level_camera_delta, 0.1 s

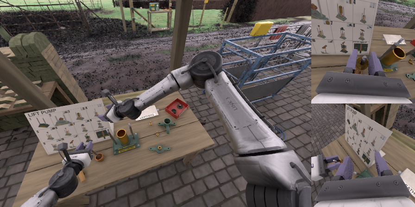R -255 442 339, -85 46 24, 27 0 96, 57. L -354 555 215, -11 38 92, 99 0 12, 30. Base. Camera 1521, 0 74 67, 100 0 0

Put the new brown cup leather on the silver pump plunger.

R500500500 L500554499500500500497 B500500500
